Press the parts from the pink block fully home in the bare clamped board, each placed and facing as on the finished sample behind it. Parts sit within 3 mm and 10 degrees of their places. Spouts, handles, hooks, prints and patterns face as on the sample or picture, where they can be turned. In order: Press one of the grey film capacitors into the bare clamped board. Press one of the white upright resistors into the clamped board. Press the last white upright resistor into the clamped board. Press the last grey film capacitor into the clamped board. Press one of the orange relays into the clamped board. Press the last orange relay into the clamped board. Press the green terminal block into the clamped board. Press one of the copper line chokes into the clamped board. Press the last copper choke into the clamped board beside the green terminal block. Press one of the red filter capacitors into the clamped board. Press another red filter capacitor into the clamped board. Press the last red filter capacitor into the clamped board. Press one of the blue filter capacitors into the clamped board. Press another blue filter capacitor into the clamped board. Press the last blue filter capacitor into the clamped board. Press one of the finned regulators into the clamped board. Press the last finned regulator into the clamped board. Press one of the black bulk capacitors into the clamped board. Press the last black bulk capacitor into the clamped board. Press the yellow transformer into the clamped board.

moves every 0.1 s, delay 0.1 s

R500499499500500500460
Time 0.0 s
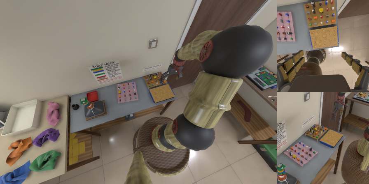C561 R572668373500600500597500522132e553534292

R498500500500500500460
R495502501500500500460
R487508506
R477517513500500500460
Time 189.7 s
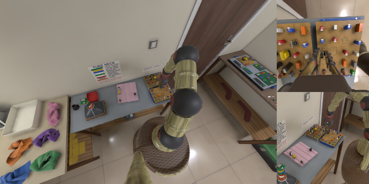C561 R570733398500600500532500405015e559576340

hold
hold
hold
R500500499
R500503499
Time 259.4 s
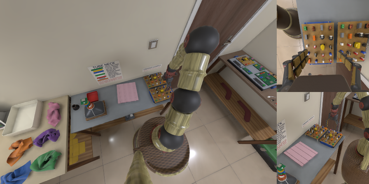C561 R573711387499600500468500595110e561553332

hold
hold
hold
hold
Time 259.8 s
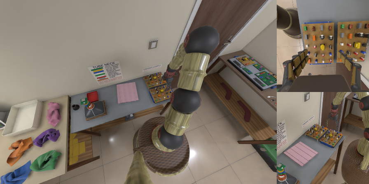C561 R573711387499600500468500595110e561553332

done
